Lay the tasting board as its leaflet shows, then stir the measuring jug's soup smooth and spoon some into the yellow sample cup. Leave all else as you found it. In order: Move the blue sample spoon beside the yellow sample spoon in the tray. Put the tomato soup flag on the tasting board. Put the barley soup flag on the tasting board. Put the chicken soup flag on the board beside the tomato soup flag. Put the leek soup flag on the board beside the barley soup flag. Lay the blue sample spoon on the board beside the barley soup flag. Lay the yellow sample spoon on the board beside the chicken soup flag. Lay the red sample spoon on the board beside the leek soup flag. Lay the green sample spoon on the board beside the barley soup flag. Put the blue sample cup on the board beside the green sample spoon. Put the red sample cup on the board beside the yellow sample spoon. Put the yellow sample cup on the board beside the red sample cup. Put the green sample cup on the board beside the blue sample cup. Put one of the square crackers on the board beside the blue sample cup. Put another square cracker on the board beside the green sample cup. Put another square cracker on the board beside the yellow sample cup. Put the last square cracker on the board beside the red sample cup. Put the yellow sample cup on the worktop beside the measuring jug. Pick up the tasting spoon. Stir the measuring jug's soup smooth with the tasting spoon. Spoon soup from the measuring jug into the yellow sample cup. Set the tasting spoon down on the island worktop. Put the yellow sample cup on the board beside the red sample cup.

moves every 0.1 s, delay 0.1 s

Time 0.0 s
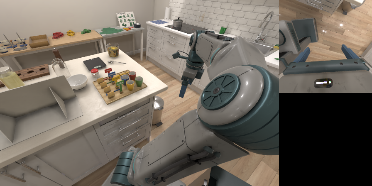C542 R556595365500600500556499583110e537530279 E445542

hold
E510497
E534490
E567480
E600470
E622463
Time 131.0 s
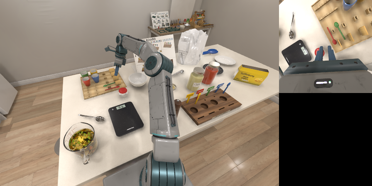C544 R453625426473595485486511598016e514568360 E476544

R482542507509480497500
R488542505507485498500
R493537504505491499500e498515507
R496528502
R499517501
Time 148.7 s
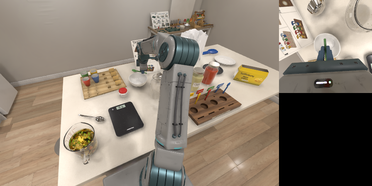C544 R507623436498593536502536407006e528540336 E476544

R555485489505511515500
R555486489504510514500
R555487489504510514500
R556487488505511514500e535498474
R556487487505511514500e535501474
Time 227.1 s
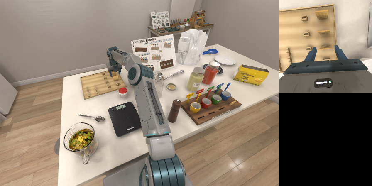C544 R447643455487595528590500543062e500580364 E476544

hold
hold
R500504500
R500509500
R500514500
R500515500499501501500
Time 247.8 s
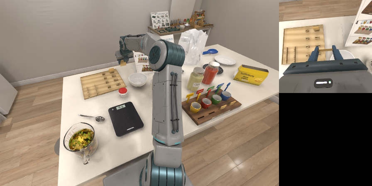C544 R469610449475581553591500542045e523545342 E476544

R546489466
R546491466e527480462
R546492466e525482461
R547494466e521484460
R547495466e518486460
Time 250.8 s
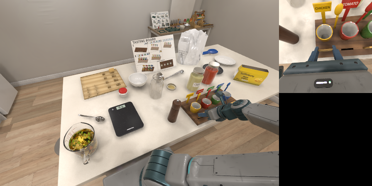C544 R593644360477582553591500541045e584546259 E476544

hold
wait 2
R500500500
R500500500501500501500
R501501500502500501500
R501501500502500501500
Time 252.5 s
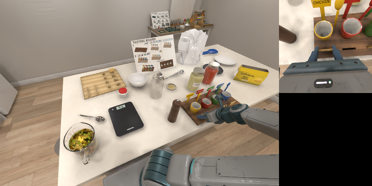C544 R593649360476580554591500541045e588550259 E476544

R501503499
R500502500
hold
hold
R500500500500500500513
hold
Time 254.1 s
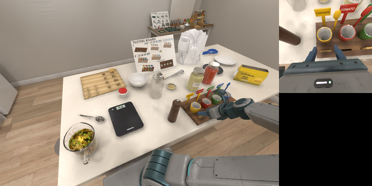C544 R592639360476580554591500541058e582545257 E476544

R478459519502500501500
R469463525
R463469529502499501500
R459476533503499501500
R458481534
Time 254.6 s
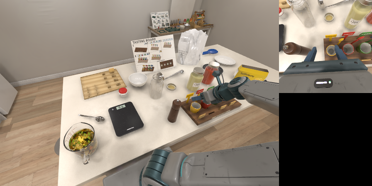C544 R579618371475579556591500541062e571535261 E476544

R456485535502500501500
R455489536503500501500
R455492536503499501500
R455494536503499501500
R455497537
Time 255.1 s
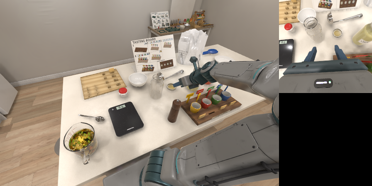C544 R554611390473576559591500541062e563530275 E476544

R455498537502500501500
R455499537503500501500
R455500536503500501500
R455502537503500501500
R455503537502500501500
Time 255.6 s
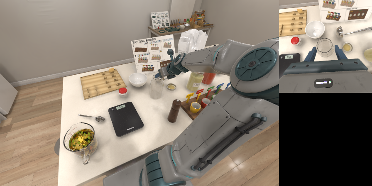C544 R529610409471573562591500542062e555528295 E476544

R455504536502500501500
R455505536503500501500
R455506537
R456507537502500500500
R455507537503500501500
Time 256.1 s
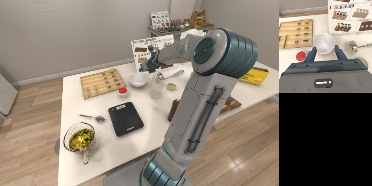C544 R504612429469570565591500542062e543530316 E476544

R456508536503500501500
R457510536503500500500
R456511536502500500500
R456511537502500501500
R456512537503500501500
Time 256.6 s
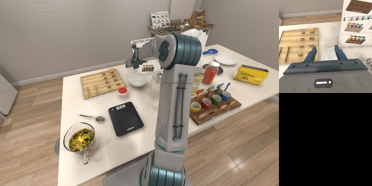C544 R479616448468566568590500543062e526539335 E476544

R457514536503500500500
R457515535503500500500
R457517535503500501500
R458519536
R460522534502500500500
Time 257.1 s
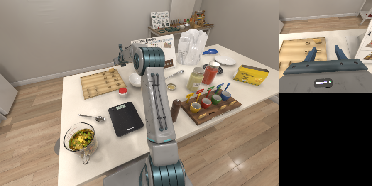C544 R454623467466563570590500543062e506555350 E476544

R462525532503500500500
R468528528
R475529522501500500500
R483525515
R491520509
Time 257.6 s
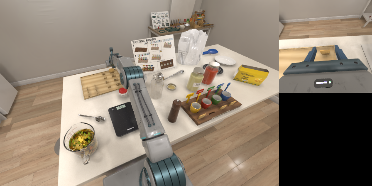C544 R435636483465561572590500544062e490582362 E476544

R497511505
hold
hold
hold
hold
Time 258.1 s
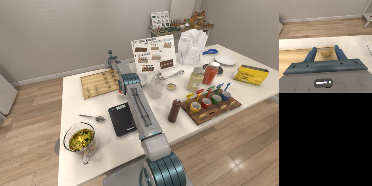C544 R432642485466560572590500543062e487591364 E476544

hold
R501500500
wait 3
R500502500
R501505501
R501509501500501501500
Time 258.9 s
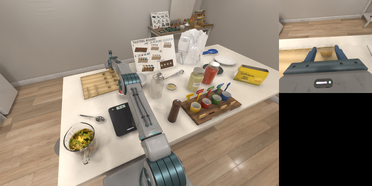C544 R432642485466560572590500543062e487591364 E476544

R500511501499501501500
R500512500
R500512501
R500510501
R500508500
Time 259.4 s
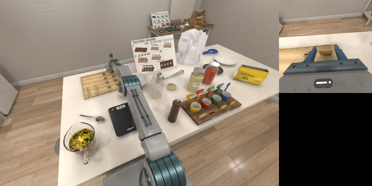C544 R433648486466561572590501543062e487595365 E476544

R500505499
R501502500500500500493
hold
R500500500500500500493
hold
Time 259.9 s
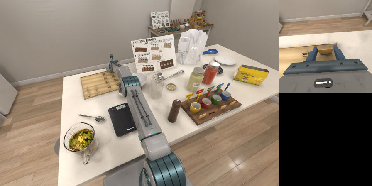C544 R433650486466561572590501543049e487596365 E476544

R500500500500500500493
R500500500
R500500500500500500493
hold
R500499500500500500493
R500495499
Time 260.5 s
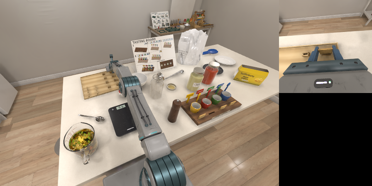C544 R433650486466561572590501543045e487596365 E476544

R501489499
R503481498
R507476496
R515470491
R524468485
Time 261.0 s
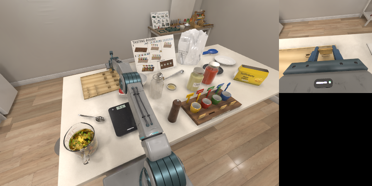C544 R436640484466561572590501543045e490585363 E476544

R533468479
R539470474
R543473472
R546476470
R547480469499501499500
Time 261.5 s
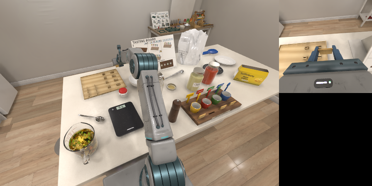C544 R457624470466560572590500543045e508556352 E476544

R548481469
R548483469
R549484469
R549485469
R548486468
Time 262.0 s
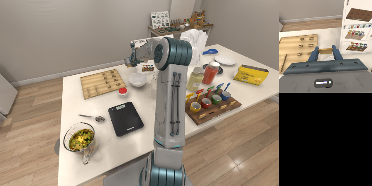C544 R483614453467561572591499542045e530540336 E476544

R549487468
R550487468500500501500
R550488469
R550489469
R550490468
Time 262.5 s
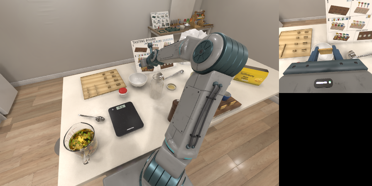C544 R507608437467561573591499541045e548535321 E476544

R550490468
R551491468
R551492468
R551493468
R551494468
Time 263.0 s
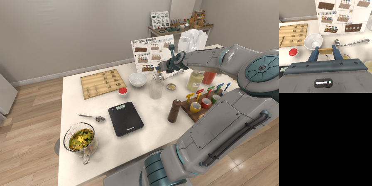C544 R534604420467561572591499542045e568535299 E476544

R551495468
R552497467
R552499467
R552500468500501501500
R551503468
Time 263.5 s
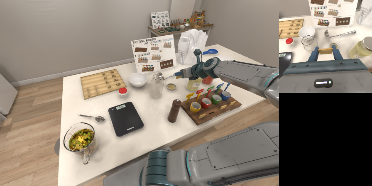C544 R561603402467561572591499541045e582542277 E476544

R550506468e520525464
R550509468e519527466
R549513468e516525470
R547518469500500500500e514525473
R545524470e513526476
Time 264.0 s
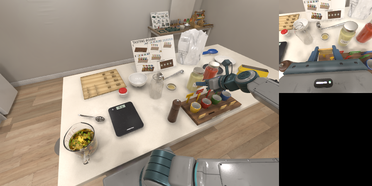C544 R589608385468560573591500541045e592555258 E476544

R542530473
R537536476
R530542480
R523545484
R516544490
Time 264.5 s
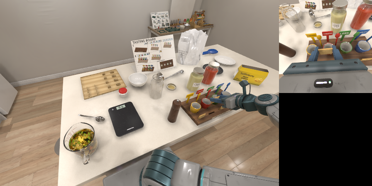C544 R609627372467560573591500541045e600571248 E476544

R510539494
R505529497
R502519498
R500510499
hold
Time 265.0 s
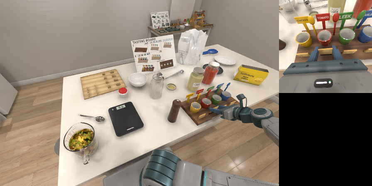C544 R613643369468560573591500541045e604582247 E476544

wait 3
R500500500
R500501500
R500503500501500500500
R500504501
R500505500
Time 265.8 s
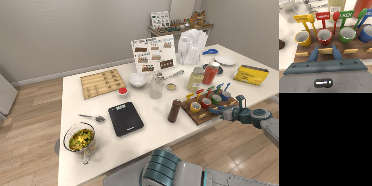C544 R613644369468560573591499541045e605582247 E476544

R499505500
R499505500
R500506500
R500506500
R500505500
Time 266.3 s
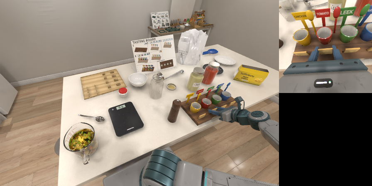C544 R613647369468560573591499541045e605584247 E476544

R500505500
R500505500
R500505500
hold
hold
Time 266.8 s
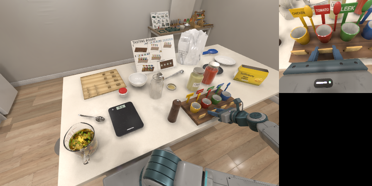C544 R613649369468560573591499541045e606586247 E476544

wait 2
R500501500500500500513
hold
R500500500
hold
R500497500
